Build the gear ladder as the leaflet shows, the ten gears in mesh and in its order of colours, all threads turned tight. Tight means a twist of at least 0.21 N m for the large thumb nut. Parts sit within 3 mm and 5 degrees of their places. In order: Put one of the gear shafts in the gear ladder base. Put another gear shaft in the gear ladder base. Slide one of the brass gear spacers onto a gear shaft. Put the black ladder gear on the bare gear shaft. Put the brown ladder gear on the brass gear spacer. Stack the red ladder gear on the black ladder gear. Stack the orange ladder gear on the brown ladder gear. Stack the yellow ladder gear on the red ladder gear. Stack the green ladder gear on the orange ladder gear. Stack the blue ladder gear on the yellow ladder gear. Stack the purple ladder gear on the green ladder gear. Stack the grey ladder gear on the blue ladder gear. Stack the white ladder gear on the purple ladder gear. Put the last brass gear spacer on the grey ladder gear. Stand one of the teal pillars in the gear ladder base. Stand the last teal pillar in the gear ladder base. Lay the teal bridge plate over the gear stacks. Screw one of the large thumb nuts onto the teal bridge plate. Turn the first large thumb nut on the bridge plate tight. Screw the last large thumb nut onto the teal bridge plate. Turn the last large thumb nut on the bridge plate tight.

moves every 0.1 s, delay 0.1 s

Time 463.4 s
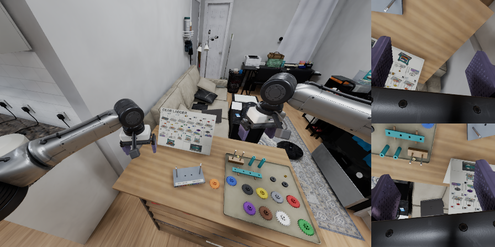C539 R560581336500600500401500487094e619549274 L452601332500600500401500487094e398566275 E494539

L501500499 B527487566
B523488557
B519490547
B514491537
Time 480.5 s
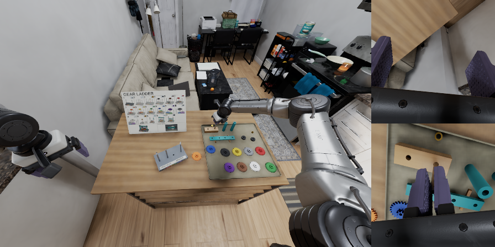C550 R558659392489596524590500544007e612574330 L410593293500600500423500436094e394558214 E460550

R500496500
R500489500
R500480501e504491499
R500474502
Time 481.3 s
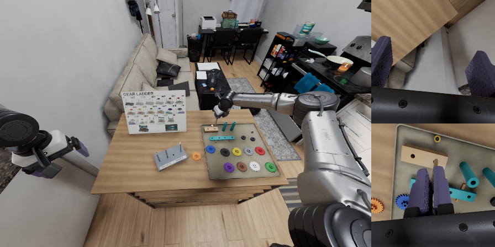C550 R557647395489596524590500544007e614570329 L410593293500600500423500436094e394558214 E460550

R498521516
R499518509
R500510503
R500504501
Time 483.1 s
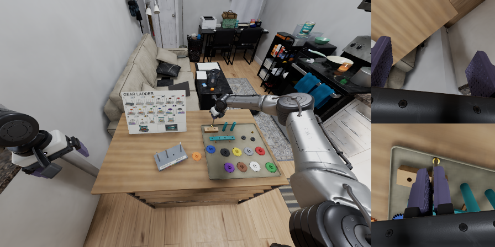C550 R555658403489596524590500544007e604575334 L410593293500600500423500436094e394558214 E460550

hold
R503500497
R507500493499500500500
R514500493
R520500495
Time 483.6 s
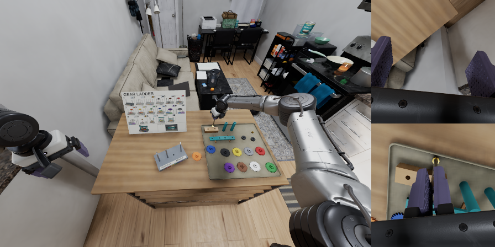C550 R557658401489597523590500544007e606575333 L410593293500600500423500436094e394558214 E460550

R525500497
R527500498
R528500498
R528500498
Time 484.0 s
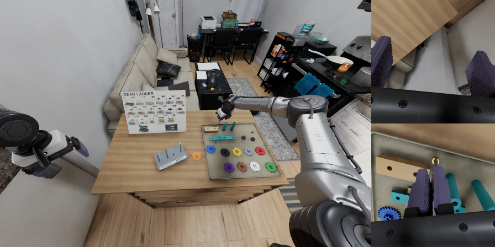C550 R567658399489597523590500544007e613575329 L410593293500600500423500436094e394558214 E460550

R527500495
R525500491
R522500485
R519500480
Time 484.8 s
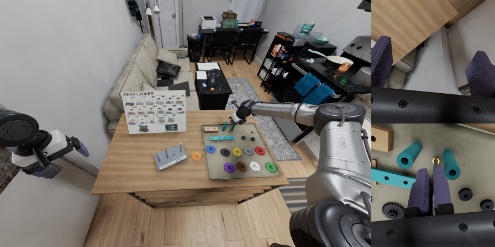C550 R586658389489597523590500544007e630573317 L410593293500600500423500436094e394558214 E460550

R517500479
R516500479
R511499477
R506499475e515500481
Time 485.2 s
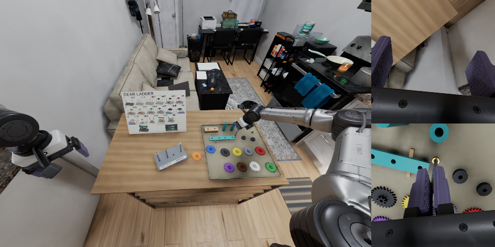C550 R594658378489597523590500544007e638572309 L410593293500600500423500436094e394558214 E460550

R503500476e513502481
R502500478
R501500485
R501500491
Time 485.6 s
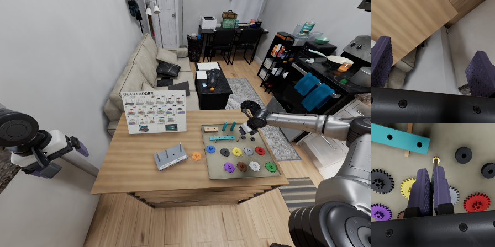C550 R596658367489597523590500544007e644572302 L410593293500600500423500436094e394558214 E460550

R500493496
R498487498
R488485497
R474486494
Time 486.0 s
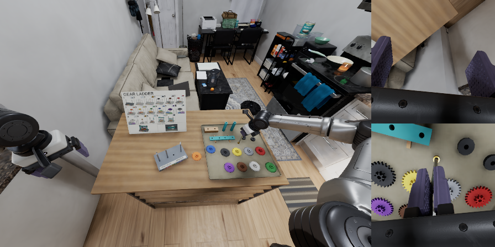C550 R596655365489597523590500544007e646571299 L410593293500600500423500436094e394558214 E460550

R459489492
R450492489
R447494488
R447495488
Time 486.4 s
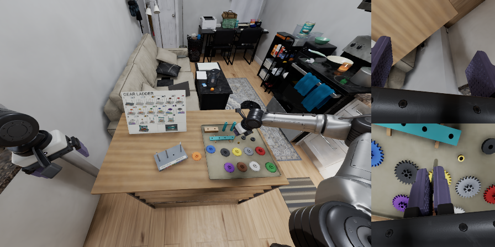C550 R580650361489597523590500544007e642571304 L410593293500600500423500436094e394558214 E460550

R447494488
R447494488
R447494488
R446494488e462497531
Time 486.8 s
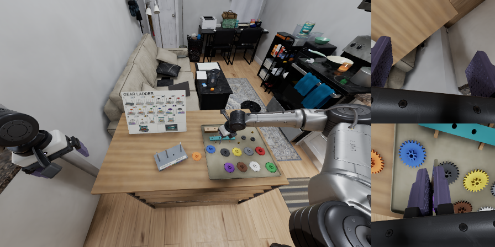C550 R556648356489597523590500544007e631572316 L410593293500600500423500436094e394558214 E460550

R447495488e458497529
R448494489
R448495487
R446494487500500501500
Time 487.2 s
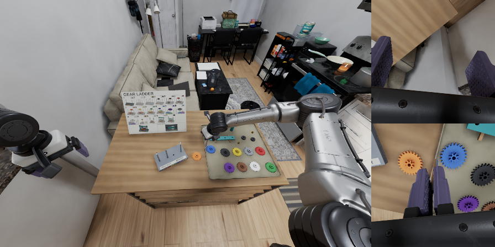C550 R533646351489597523590500544007e614571329 L410593293500600500423500436094e394558214 E460550

R447495488
R447496488e448500516
R448501488e446501513
R448507488e446503510
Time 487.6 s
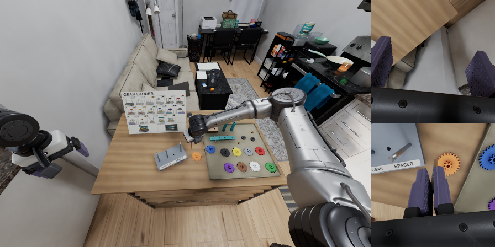C550 R510644346488597523590500544007e592572338 L410593293500600500423500436094e394558214 E460550

R454515489
R462518490
R473517493
R485512497
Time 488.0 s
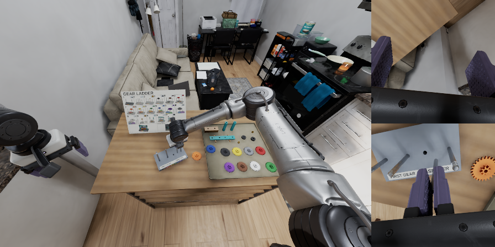C550 R489648341488597523590500544007e570574341 L410592293500600500423500436094e394557214 E460550

R495506499
R499502500
hold
hold
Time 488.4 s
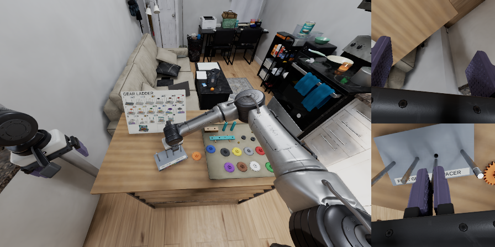C550 R485652340488597523590501544007e566577340 L410593293500600500423500436094e394558214 E460550

hold
R500501501
R499502502500500499500
R499503503
R499503503
R500504502
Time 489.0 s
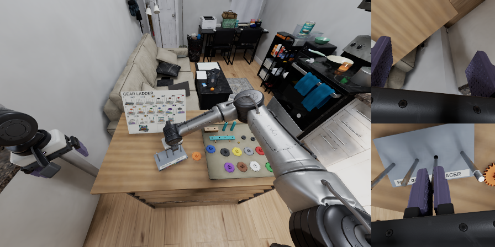C550 R485653341489597523590500544007e565577340 L410593293500600500423500436094e394558214 E460550

R500505501501500500500
R500505501
R500505500
R500505500
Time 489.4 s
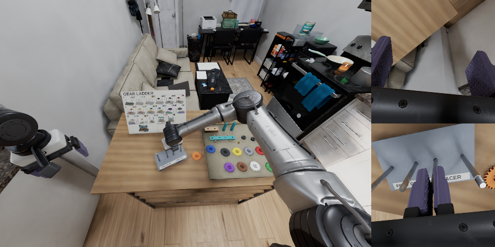C550 R485655342489597524590500544007e565578340 L410593293500600500423500436094e394558214 E460550

R500505500
R500505500
R500504500
hold
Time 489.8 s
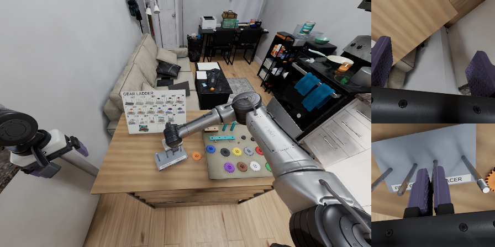C550 R485657342489596524590500544007e564580340 L410593293500600500423500436094e394558214 E460550

hold
hold
R500500500500500500517
hold
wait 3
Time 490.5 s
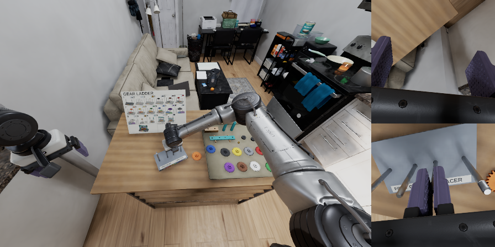C550 R485657342489596524590500544007e564580340 L410593293500600500423500436094e394558214 E460550

hold
hold
hold
R500495500
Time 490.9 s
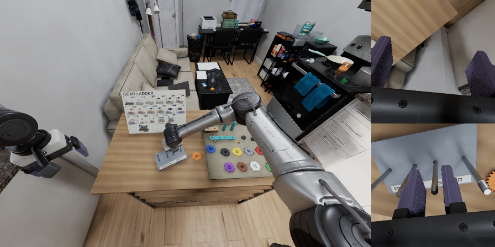C550 R485657342489596524590500544024e564580340 L410593293500600500423500436094e394558214 E460550

R500486500
R500478501
R501474501
R509479503500501500500
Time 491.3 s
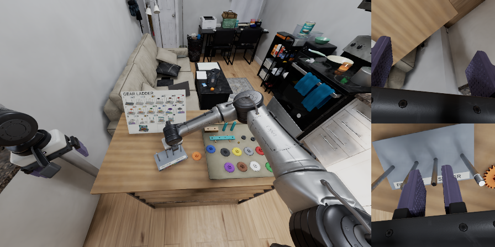C550 R485652342489596524590500544024e565577340 L410593293500600500423500436094e394558214 E460550

R523489508502503501500
R537499512503504501500e537494499
R546504515504504502500
R550506517505505502500
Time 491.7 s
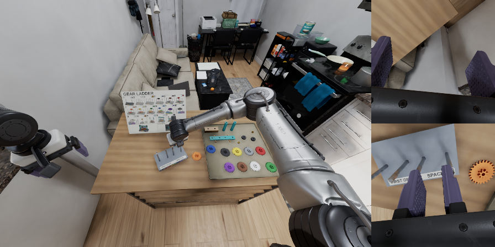C550 R494647345489596527591500540024e576574340 L410593293500600500423500436094e394557214 E460550

R552509517505505502500
R552508517505505502512
R552508517505505501500
R551508517505505501500
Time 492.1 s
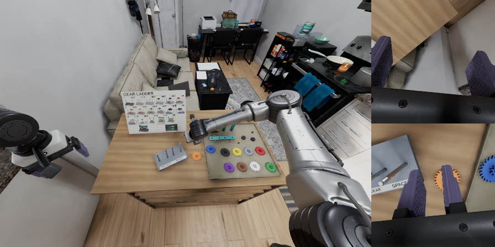C550 R516650352488593535594500534024e597575336 L410593293500600500423500436094e394558214 E460550

R551508517505505502500
R552508517505505502500
R552507517505505501500
R551507517505505501500
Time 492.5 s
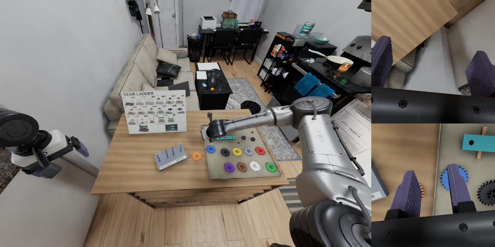C550 R539654359488590542596500526036e616575327 L410593293500600500423500436094e394558214 E460550

R551507518505505501500
R552508517505505501500
R551508517505506501500
R552508517506506501500
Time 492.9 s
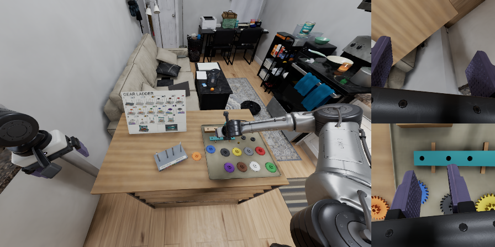C550 R562657367490586550598500519036e630574317 L410593293500600500423500436094e394558214 E460550

R551507517506505501500
R552507517505505500500
R551508517505505500500
R551508517505505501500
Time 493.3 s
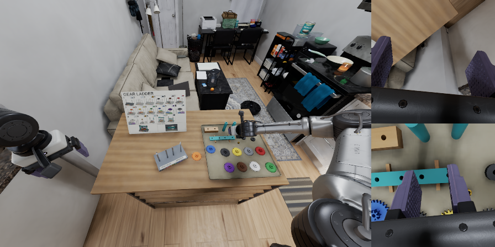C550 R585660374494582557599500511036e639572309 L410593293500600500423500436094e394558214 E460550

R552507516505505501500e510500488 Le499500500
R552508516506505500500e508502490
R550509517506505500500
R548512515505505500500
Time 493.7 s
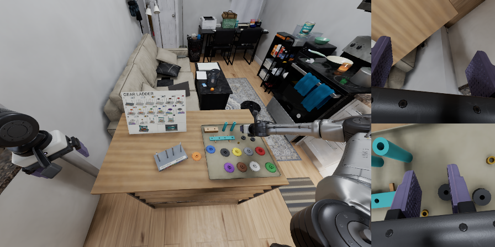C550 R607664381498577564600500503036e643572304 L410593293500600500423500436094e394558214 E460550

R545512515505505500500
R535513511504504499500
R521511507503503499500
R510508503502502500500
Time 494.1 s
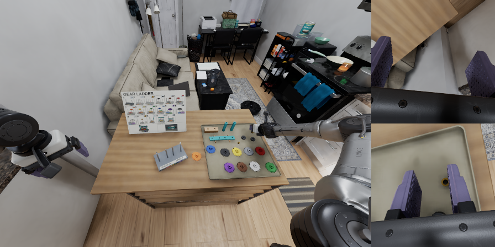C550 R626669387503572569600500497036e641573306 L410593293500600500423500436094e394558214 E460550

hold
R501501500
hold
hold
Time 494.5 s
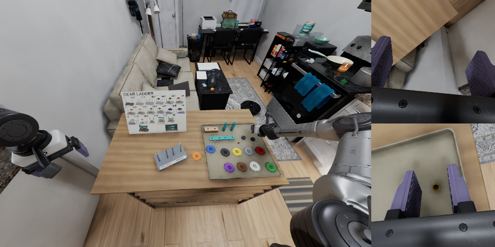C550 R629671388504571570600500495036e640574307 L410593293500600500423500436094e394558214 E460550

R499505501500500500486
R499511502
R498514502
R499515501
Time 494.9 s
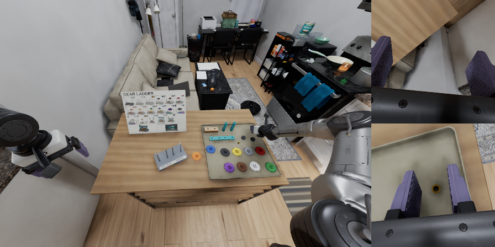C550 R629674389504571570600500495036e638574309 L410593293500600500423500436094e394558214 E460550

R499513501
R500510500
hold
hold
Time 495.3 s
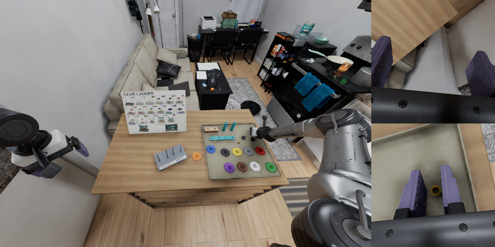C550 R629679389504571570600500495022e634577314 L410593293500600500423500436094e394558214 E460550

R500500500
R500500500500500500478
hold
hold
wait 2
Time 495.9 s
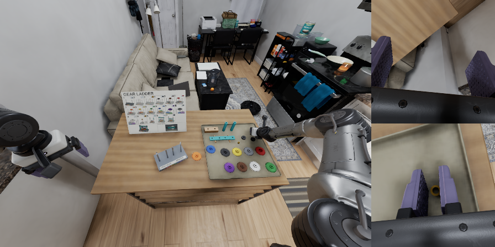C550 R628679389504571571600500495014e633577314 L410593293500600500423500436094e394558214 E460550

hold
R500499500
R499493499
R495487498
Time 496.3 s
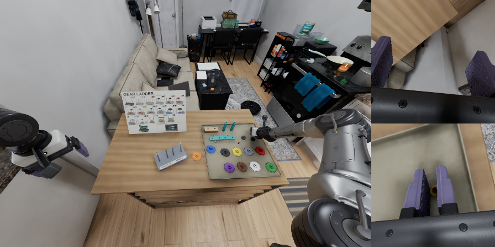C550 R628679389504571570600500495013e633577314 L410593293500600500423500436094e394558214 E460550

R482484493500498500500
R467484487500496500500
R457486483500495500500
R453489481500495500500
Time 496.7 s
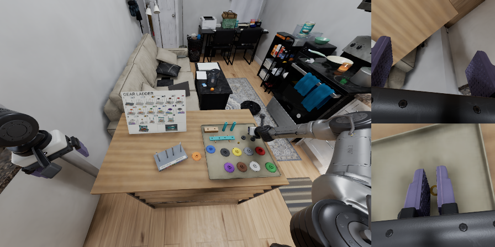C550 R618672385501571571600500498013e639574309 L410593293500600500423500436094e394558214 E460550

R451491481500495500500
R451492480500495500500
R451491480500495501500
R451491480500495501500
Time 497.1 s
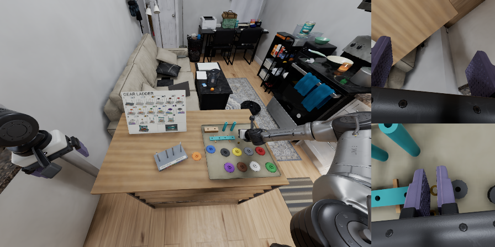C550 R600668377497571570600499505013e639573308 L410593293500600500423500436094e394558214 E460550

R451491480500494500500
R450491481500494500500
R451491480500495500500
R451491480500495500500e484508514
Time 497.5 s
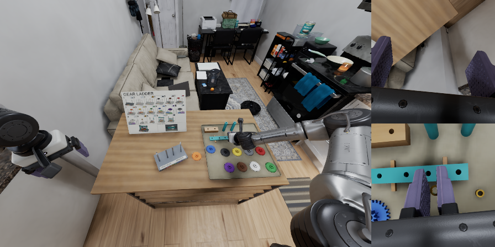C550 R575664368490571570599500514013e635574312 L410593293500600500423500436094e394558214 E460550

R451492480500495500500e483510514
R451492480500495500500e480511516
R451491480500495500500e475508519
R451490481500495500500
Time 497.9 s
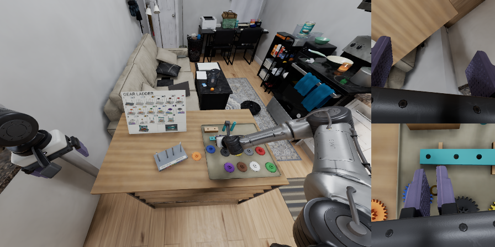C550 R554660359485571569598500521013e628578319 L410593293500600500423500436094e394558214 E460550

R451490481500495501500
R451491480500495501500
R450491480500495500500
R450491480500494500500
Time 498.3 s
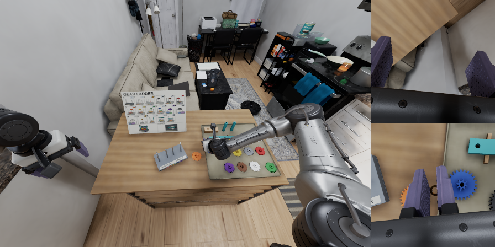C550 R532656350480571568596500529013e615582327 L410593293500600500423500436094e394558214 E460550

R451491480500494500500
R452491480500495500500e455506515
R451491480500495500500e452506513
R451491480500495500500e454505511
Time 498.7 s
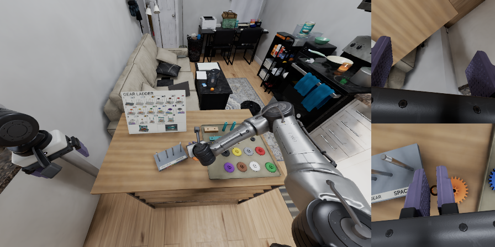C550 R511652342474571566593500536013e596586335 L410593293500600500423500436094e394558214 E460550

R454491481500495500500e456504508
R460492483500496500500
R472495488500497500500
R483497493
